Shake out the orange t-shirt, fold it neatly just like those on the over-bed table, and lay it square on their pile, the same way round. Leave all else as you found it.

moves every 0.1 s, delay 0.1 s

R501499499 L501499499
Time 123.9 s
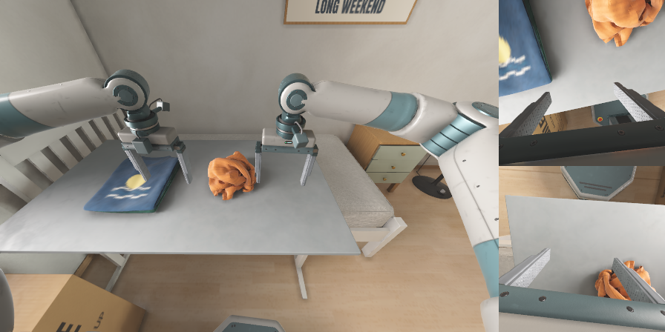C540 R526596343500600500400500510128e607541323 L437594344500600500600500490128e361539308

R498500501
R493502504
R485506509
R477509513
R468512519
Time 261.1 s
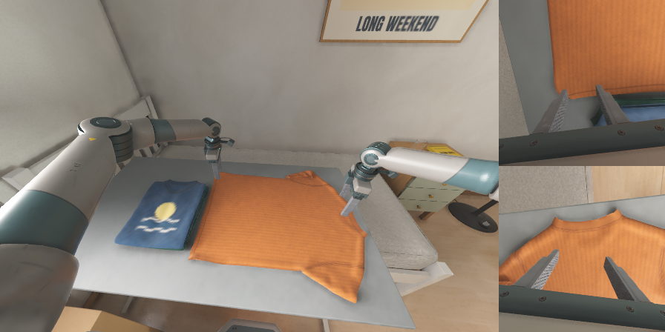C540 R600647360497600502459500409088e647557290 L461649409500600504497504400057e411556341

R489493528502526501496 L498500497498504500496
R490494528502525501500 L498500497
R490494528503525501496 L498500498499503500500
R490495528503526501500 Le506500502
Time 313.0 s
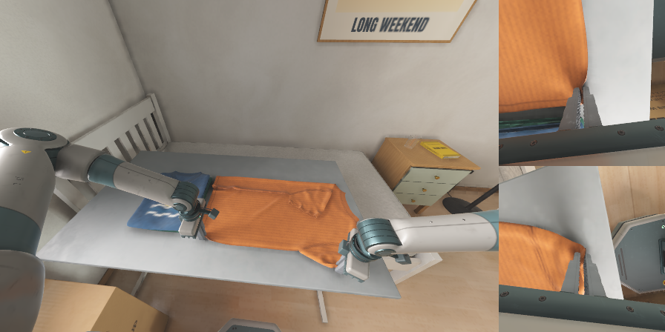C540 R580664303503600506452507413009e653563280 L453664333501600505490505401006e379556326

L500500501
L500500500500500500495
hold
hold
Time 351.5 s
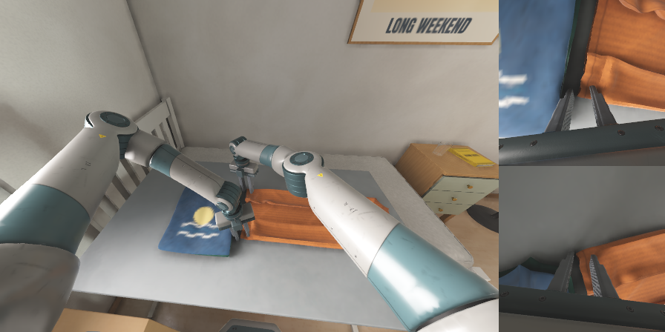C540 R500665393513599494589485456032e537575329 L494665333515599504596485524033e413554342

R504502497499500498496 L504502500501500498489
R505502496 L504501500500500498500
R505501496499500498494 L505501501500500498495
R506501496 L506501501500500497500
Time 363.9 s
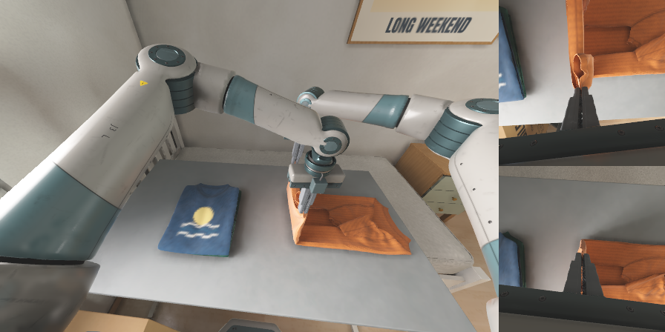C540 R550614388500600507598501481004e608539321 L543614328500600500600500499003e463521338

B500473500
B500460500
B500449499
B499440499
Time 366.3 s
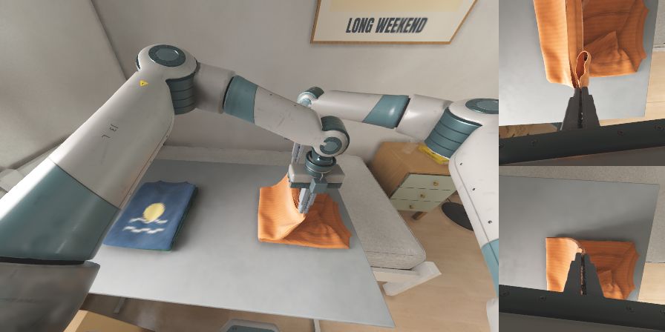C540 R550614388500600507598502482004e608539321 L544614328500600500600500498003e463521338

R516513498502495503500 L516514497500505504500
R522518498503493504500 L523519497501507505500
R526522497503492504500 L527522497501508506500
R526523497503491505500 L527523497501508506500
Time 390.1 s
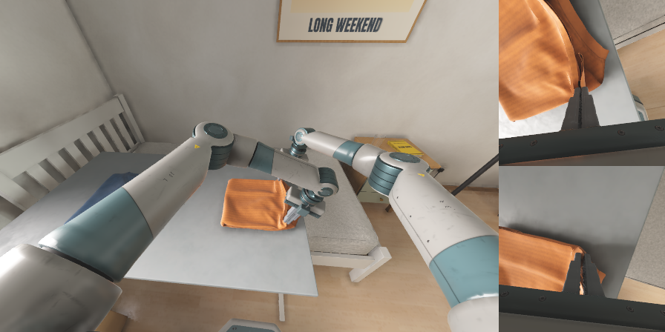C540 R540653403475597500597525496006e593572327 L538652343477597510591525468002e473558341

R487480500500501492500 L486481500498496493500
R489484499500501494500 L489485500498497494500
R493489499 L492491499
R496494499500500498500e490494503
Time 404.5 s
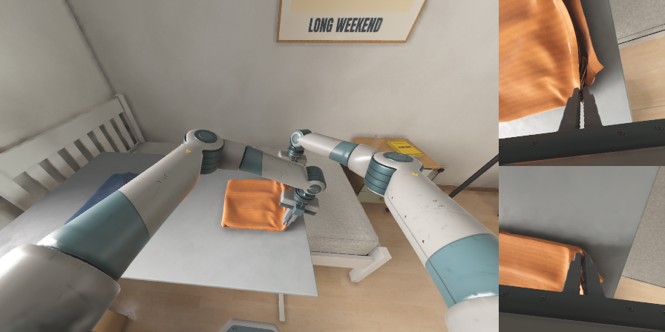C540 R541654403482598500598518496006e591570328 L537655344486599504597514479007e465563343

R481465500500502494500 L480467500499497495500
R481465500501502494500 L480467500499497495500e467480506
R481465500501501494500 L480466500499497495500e468479505
R482465500502501494500 L480466500499497495500
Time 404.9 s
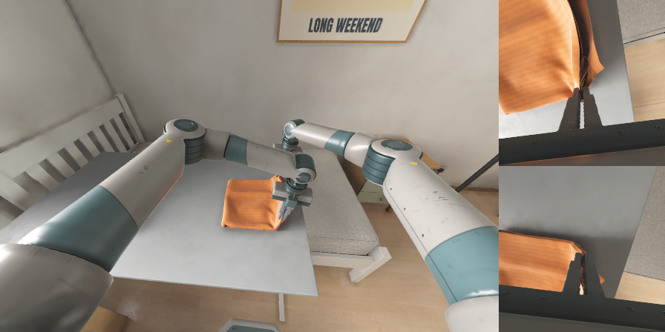C540 R536645403488599501599512494006e587563330 L532646344491600503598509481007e454556345

R482466500503501494500 L481467500499498496500
R484470499504501495500 L484472499500498497500
R487476499503501496500 L487477499500499498500
R493485499502501497500 L492486499
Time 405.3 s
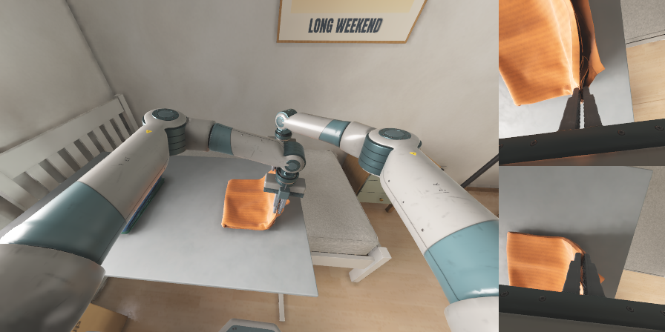C540 R531635404494600504600506493006e584557331 L526636344496600502599504484007e446551345

R496491499 L496492500
hold
hold
hold
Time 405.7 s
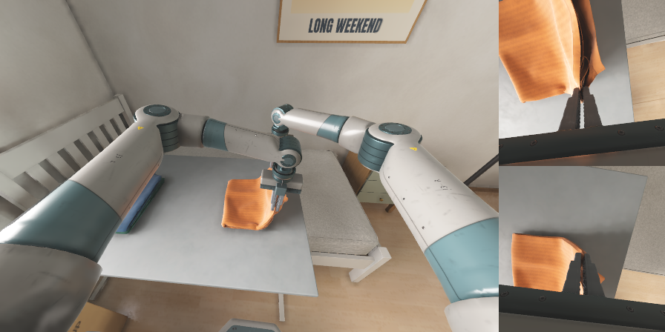C540 R530633404496600505600505493006e583555331 L525634345497600502599504484007e444550345

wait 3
R497495499500500499500 L496495499500500499500
R493490499500500498500 L492490499501500498500
R487482500500500497500 L487482499502500497500
R483476500500500496500 L482476499502500497500
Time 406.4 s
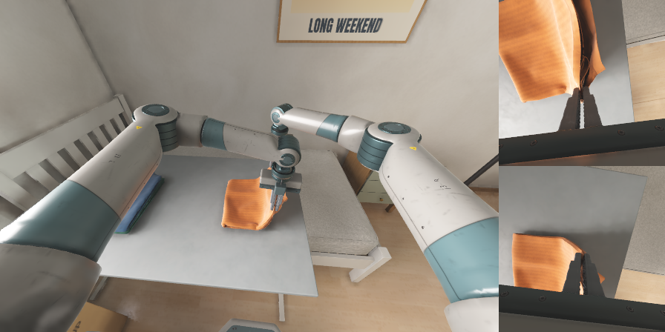C540 R529631404497600505600504493006e580554332 L524633345498600502599503484007e441549345

R478468500501500496500e471481504 L476468498503500497500
R473462499e470478503 L472462499503500498500
R471457499502500498500e469476503 L469458498503500499500
R468455498502500499500e469475501 L468456498503500500500
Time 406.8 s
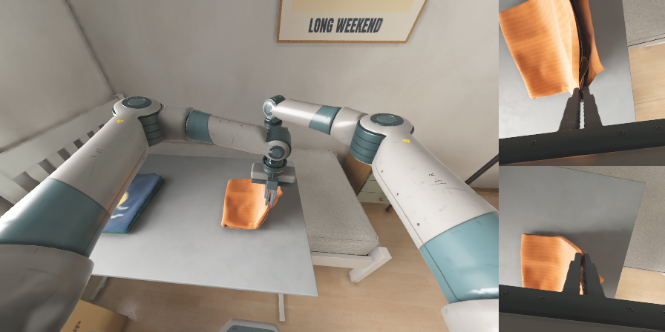C540 R522622404500600506600500493006e573547333 L517623345501600506599500484007e431542344

R469454498503500499500e471477500 L469455498
R470454497503500499500e472477499 L469454498502500500500
R471454497503500500500e474478498 L470454497502500500500
R473454496503501500500 L470454497503501500500
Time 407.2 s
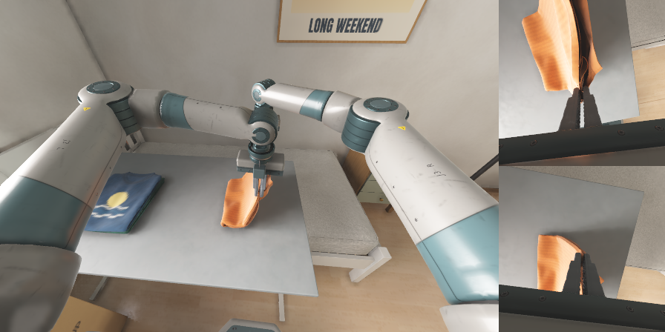C540 R513608404501600508600499493006e565539332 L507609345501600509599500484007e421533341

R474454495504502500500 L470454496503502500500
R475454494504503500500 L469455495503503501500e469473484
R477455493503505500500 L468455494503504501500
R479457491502506501500 L467457493502506501500
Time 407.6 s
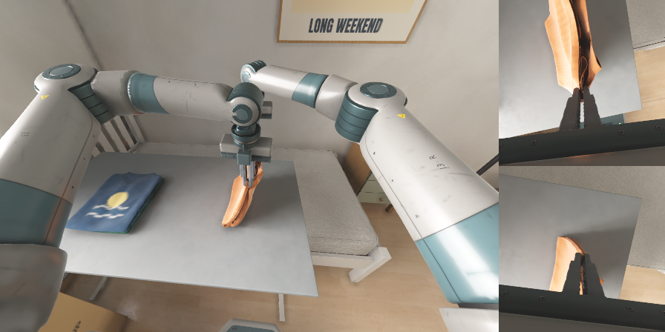C540 R504594403502599512600500491006e560532331 L497596344502599512598500482007e411524336

R484461488501509501500 L464461491501509501500
R489465485501512502500 L462466490500512502500
R496472483500515502500e499482495 L464472490500515503500
R501477481499517502500 L467477490499517503500
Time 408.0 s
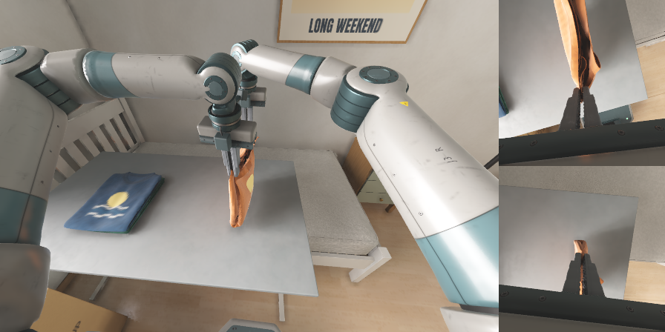C540 R499582400502599513598501481006e557525330 L486584342502599513596501472007e399520330

R505482480499518503500 L470482492499518503500
R507485479498518503500 L471485493498518503500
R508487478498518503500 L472488494498518503500
R508489477498518502500 L473489494498518503500
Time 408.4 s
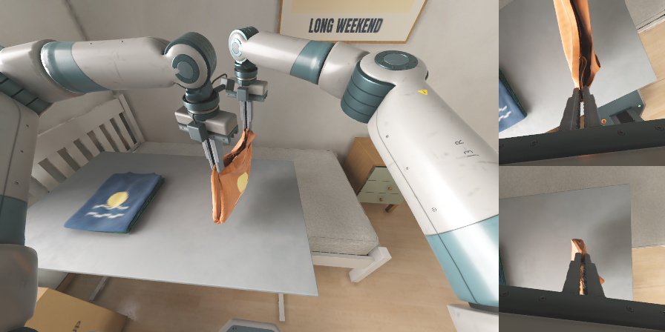C540 R500577394501599512593503462006e562521328 L476578339502599512589504454007e390520326

R508490475498519502500 L474490494498519503500
R507491473498519502500 L474491494498519503500
R507492472497519502500 L475492494498519502500e479504487
R506493471497518502500 L475494494498518502500e478506487
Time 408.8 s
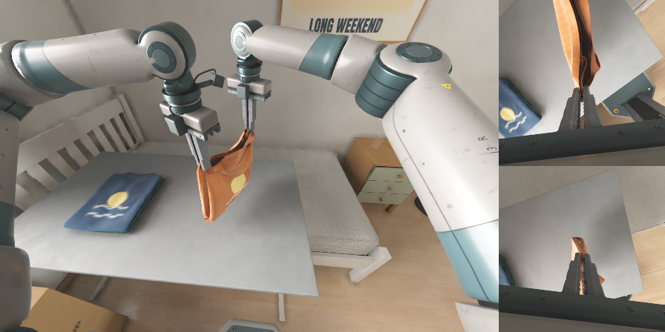C540 R502574387501600510583505444006e568518327 L468575338502600509578505437007e383522322

R506494469497518502500e515491496 L475494494498518502500
R504494467497518502500e515491495 L476494494497518502500
R504495466496518502500e514491495 L477495494497518502500
R503495464495518502500 L478495493496518502500
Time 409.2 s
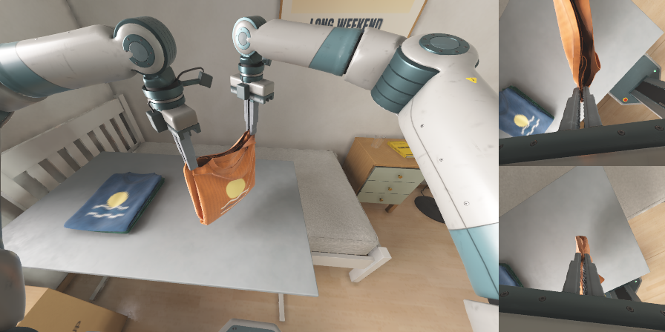C540 R503572378501600507570504429006e574515325 L460574337502600506564504423007e377524318

R503496463495518501500 L479496493496518502500
R502496462495518501500 L480496493495518502500
R501496461495518501500 L481496493495518502500
R501496460494518501500 L482496493495518501500
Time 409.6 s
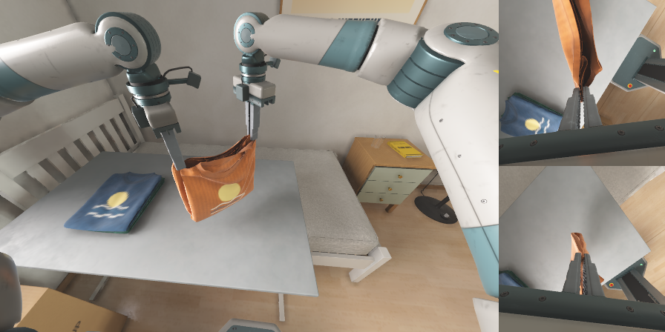C540 R504571367500600502555502417006e578512324 L453573335501600501547501412007e372526315

R501496459494518500500e509492495 L483497493495518501500
R501497458494518500500e508491495 L485497493495518500500
R500498458494518499500e507491494 L486498493495518500500e492502493
R500498458494518500500e508493495 L488498493495518500500e492497491
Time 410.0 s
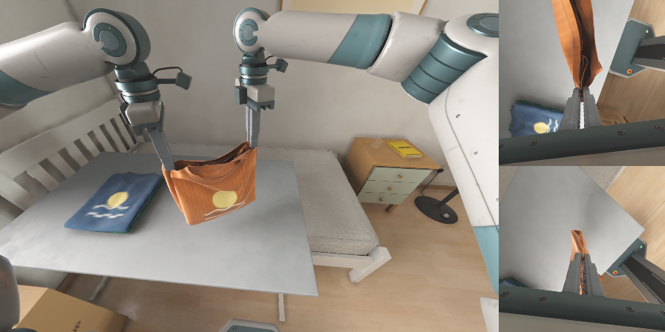C540 R503571355500600497538497407006e582510322 L447572333500600496529496404007e369529313

R499499457493518499500e506493495 L489498493494518500500e494497493
R498498457493518499500 L490498493494518500500e496499496
R498499456493518499500 L491498493494517499500e496499496
R497499456493517499500 L492499493494517499500e496497495
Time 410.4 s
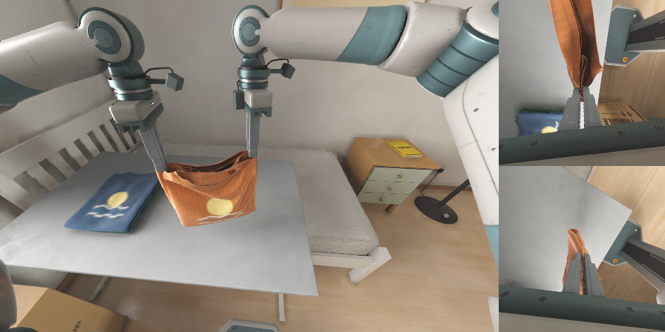C540 R503571342499600490519491402006e584506320 L444572332499599490510490401007e367527311

R497499456493517498500 L493499493493517498500e497497496
R496499456492517498500 L495499492493517498500
R496498456492517497500 L496499492493517498500
R495499456492517498500 L497499491493517498500e500501501
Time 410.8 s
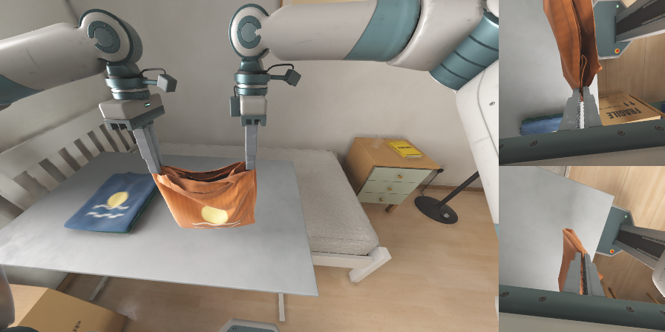C540 R501570329499599483500483401006e585503318 L441572330499598483492483402007e367527310

R495499457493515499500 L498499490494515499500e502497501
R495499460494513500500 L498498488494513500500e503492500
R496498466495510502500 L499498487496510501500
R497499473496507502500 L499498488497508502500
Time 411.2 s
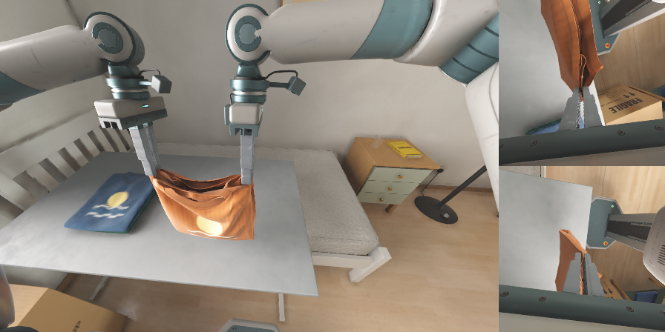C540 R499571316497597477484477404006e586501316 L440572327497597476476476406007e367525310

R498499483 L500499491
R499499491
hold
hold
